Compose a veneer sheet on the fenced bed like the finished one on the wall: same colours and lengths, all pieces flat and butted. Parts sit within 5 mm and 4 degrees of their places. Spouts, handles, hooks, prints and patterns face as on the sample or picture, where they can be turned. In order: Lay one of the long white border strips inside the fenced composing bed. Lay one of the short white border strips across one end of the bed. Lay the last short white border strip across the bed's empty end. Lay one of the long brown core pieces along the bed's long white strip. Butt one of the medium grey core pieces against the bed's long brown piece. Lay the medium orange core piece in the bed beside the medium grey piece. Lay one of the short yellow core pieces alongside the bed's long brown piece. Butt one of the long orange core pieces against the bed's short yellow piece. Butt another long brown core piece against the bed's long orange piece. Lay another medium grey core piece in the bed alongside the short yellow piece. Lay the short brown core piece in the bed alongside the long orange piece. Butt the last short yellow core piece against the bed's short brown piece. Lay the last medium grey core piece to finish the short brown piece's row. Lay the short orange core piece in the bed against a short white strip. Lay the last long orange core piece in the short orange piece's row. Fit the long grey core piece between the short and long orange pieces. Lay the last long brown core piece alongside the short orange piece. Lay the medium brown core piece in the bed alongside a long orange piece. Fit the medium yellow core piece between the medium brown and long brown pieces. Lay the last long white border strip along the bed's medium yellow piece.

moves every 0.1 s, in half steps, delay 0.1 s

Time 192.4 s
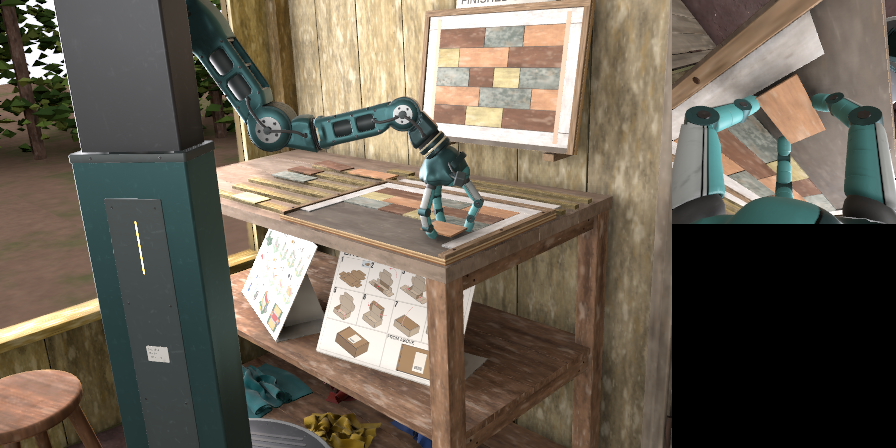C517 R549607581504600504405503531066t500460652i538522653m466519652e465553593

hold
Rm502499500
Rt500499500i497498499m499501500
Rt500495500i501500500m495503501
Rt500494500i501501500m494503500
Rt500495500m494503500
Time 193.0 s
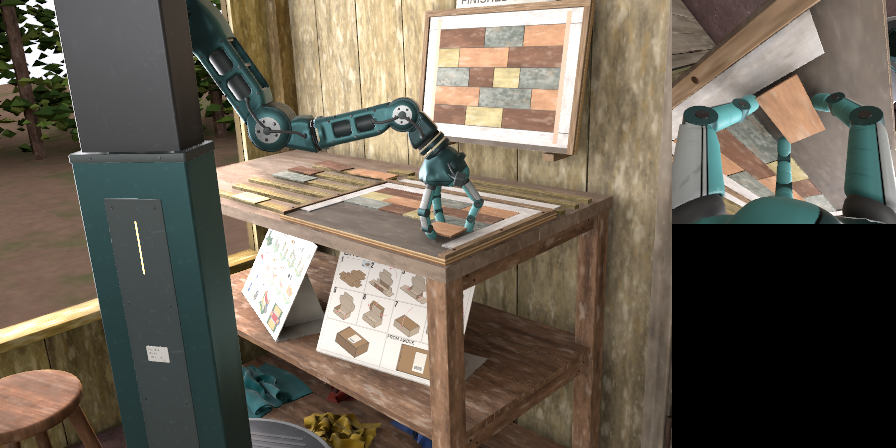C517 R549607581504600504405503531071t500457652i539523653m464521652e465553593

hold
Rm499501500
hold
R500498502502498498500
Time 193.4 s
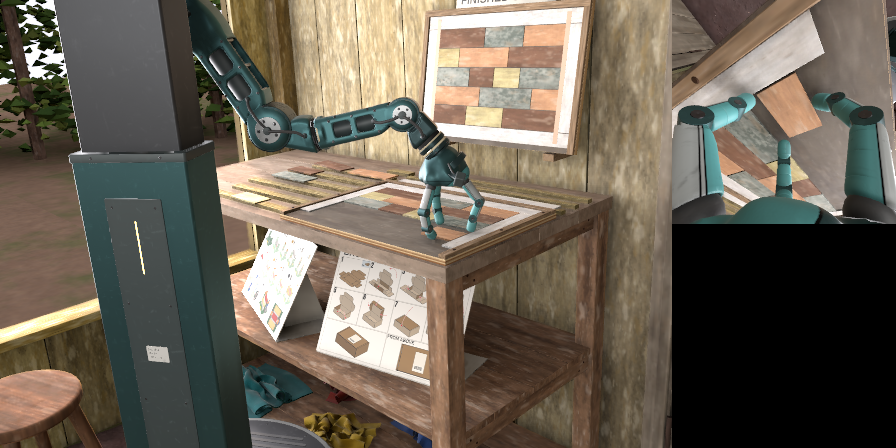C517 R549607581504600504405503531076t500453652i539523653m460523652e465553593

R498498506505498494500
R503498512505500494500
R511498515t500501500
R519500516
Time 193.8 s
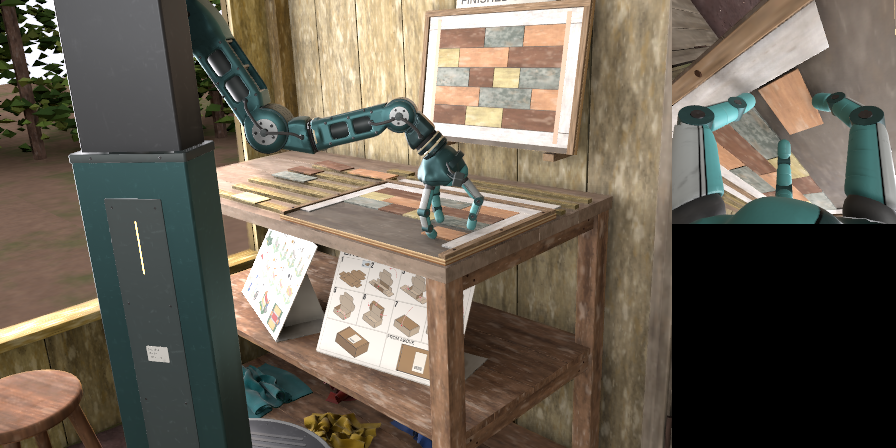C517 R550607583508599507405505531076t500453652i540523653m460523652e463553593

R521502514
R515500509
R506500505
R502500502
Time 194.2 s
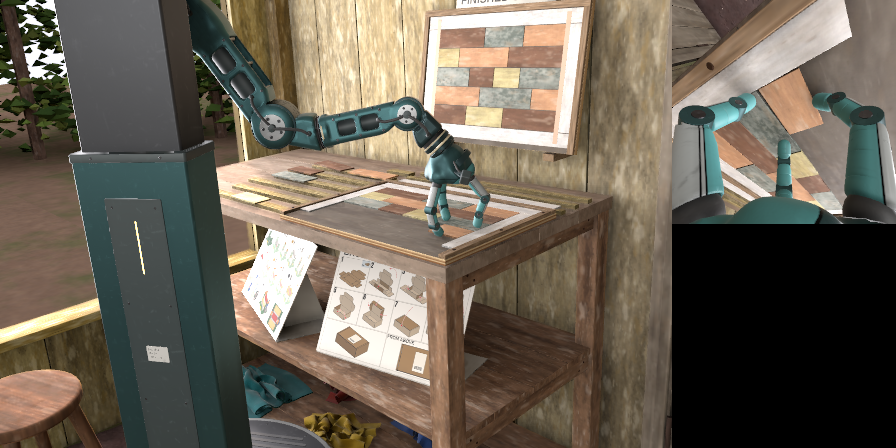C517 R554607586507599507405505531076t500454652i540523652m460523652e467552593

hold
hold
R496490504t500505500i495497500m505497500
R491480513t500511500i490494500m510494500
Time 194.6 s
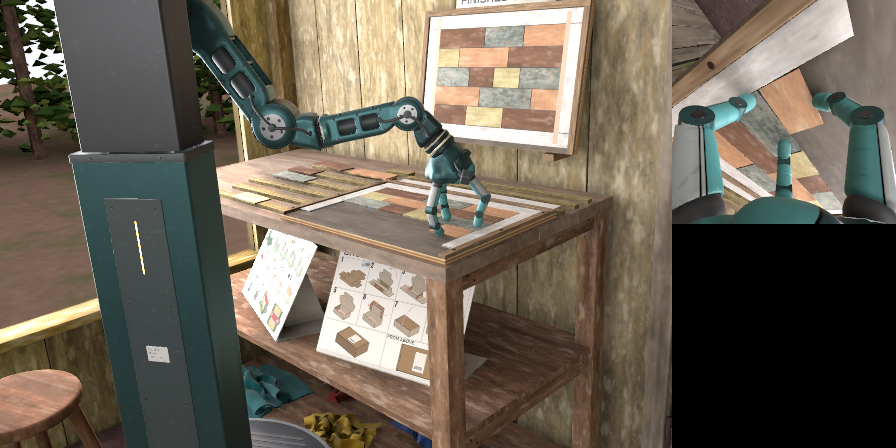C517 R554607586507599507405505531076t500454652i540523653m460523652e467551593

R481474540500496500500t500512500i490494500m510494500
R473476568500490500500t500502499i497498499m503498499
R469484591498484498500t500507499i491495498m509495498
R468496603498478498500t500500501i499500500m500500501
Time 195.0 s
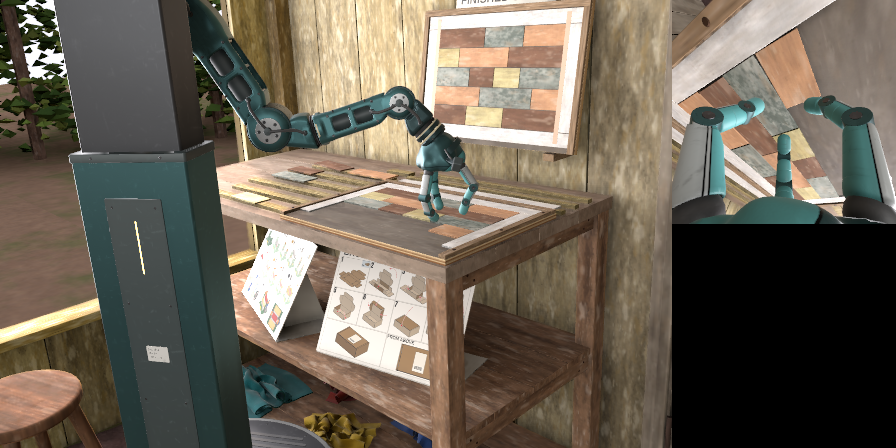C517 R549601596508599507404506526056t500464652i531518652m469518652e463554596

R467502609498474498500t500506499i494496499m506497499
R467502607500474498500t500500501i501501501m499500501
R467502607500474498500
R467502607500474498500
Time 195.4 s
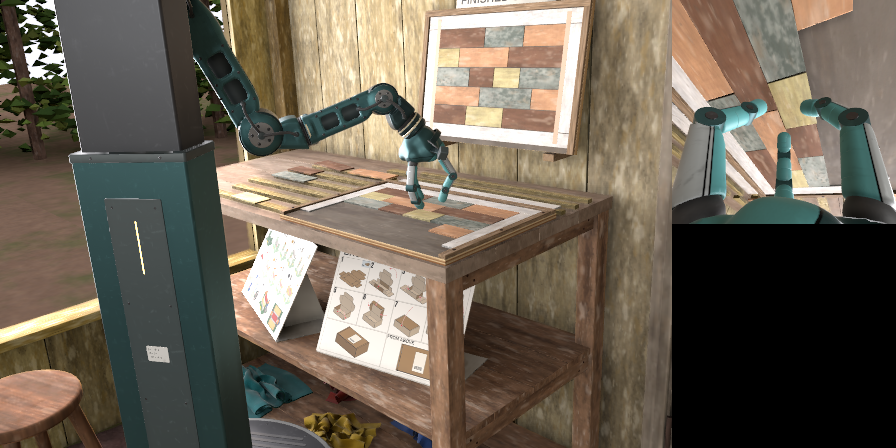C517 R542602619508599507401508508047t500468652i527516652m472516652e457556603

R465502609500472498500
R467500609500472496500
R467500609500474496500
R467500607498474498500
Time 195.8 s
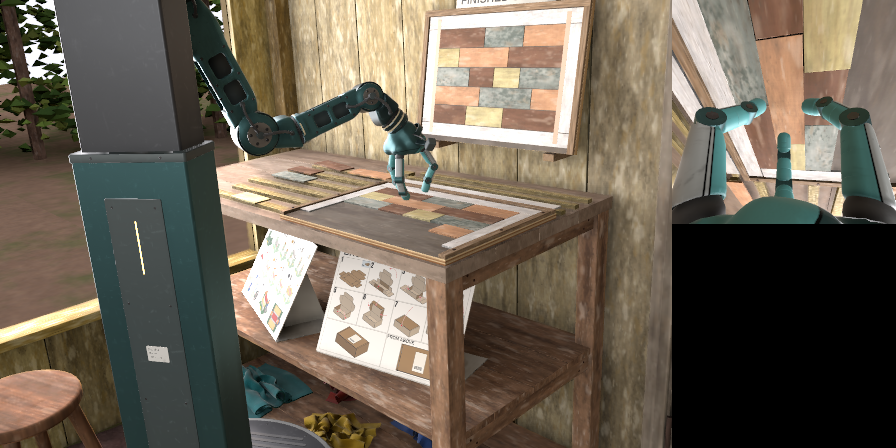C517 R535602642509599507401510488050t500467653i528516652m471517652e453557609

R467500607498474498500
R467500609500474498500
R467500607500474498500
R467500607500474498500
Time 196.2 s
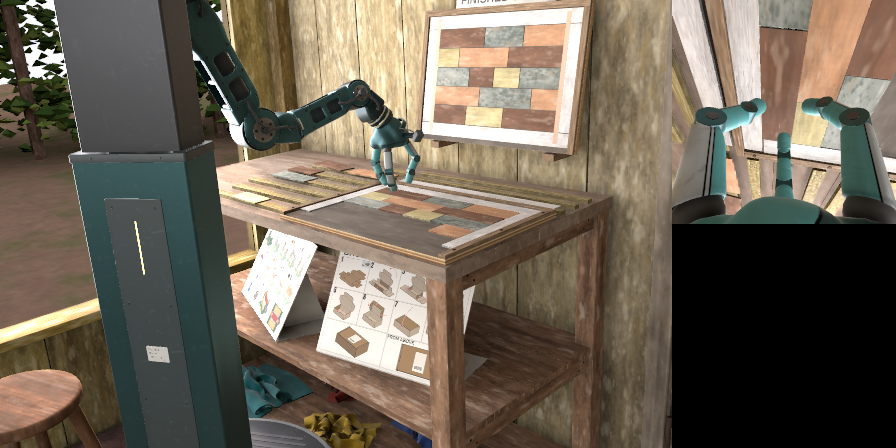C517 R527602665510599507406511469050t500467653i528516652m471517652e452556616

R467500607500474498500
R467500607500474498500
R467500607500472498500
R467500607500472496500
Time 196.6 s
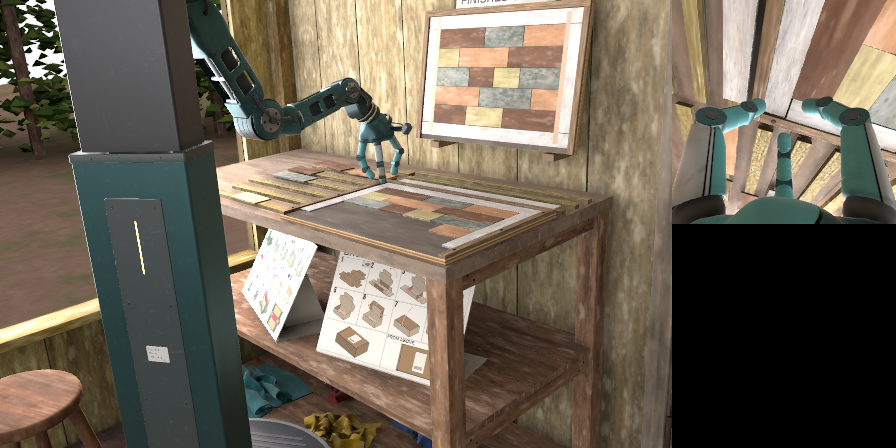C517 R520602688510599508414512451050t500467653i528516652m471517652e453553626

R467502607500474496500
R466506605500476498500
R470510597500482498500
R475512584500488500500
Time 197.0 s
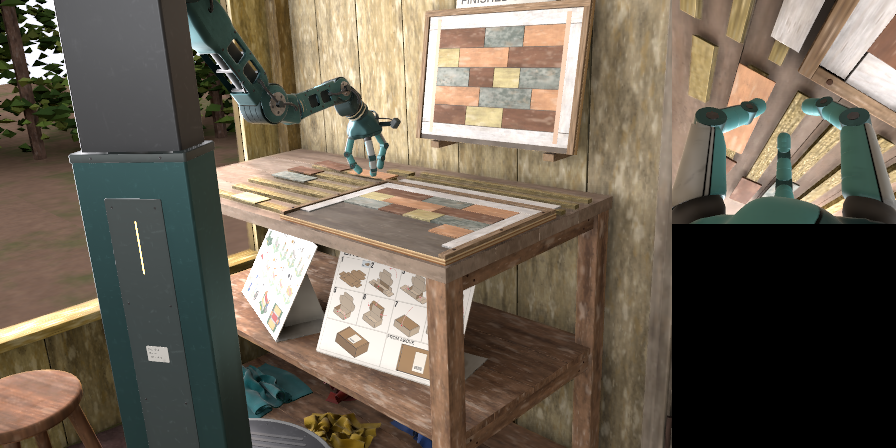C517 R513603710510599509424513436050t500467653i528516652m471517652e455546639

R481508560
R487502537
R493502517
hold
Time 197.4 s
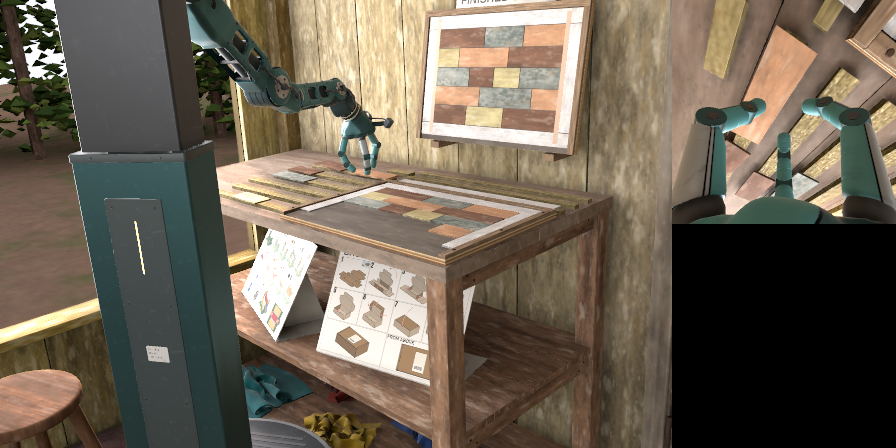C517 R509605722510599509427513433050t500467653i528516652m471517652e456538649

hold
hold
Rt500492500i496498501m504498501
Rt500488502
Rt500488501i492495497m508495497
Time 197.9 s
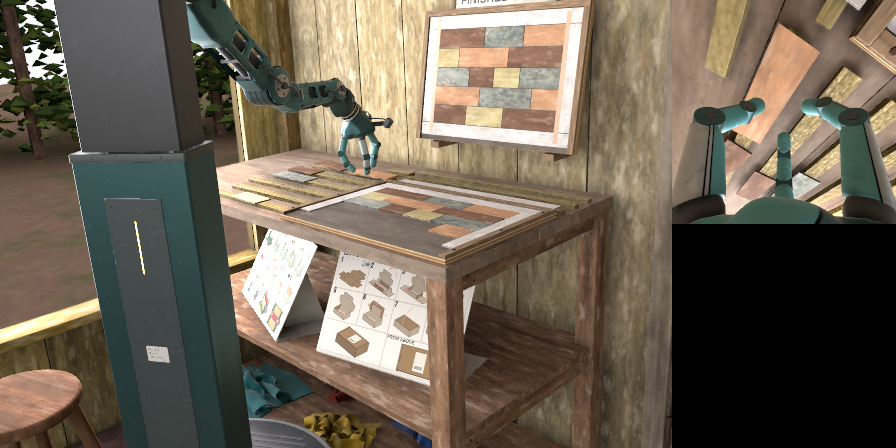C517 R509605722510599509427513434051t500463653i527516653m473516653e456537650

Rt500488501i492495497m508495497
Rt500488500i492495497m508495497
Rt500488500i492495497m508495497
Rt500488499i492496496m508496496
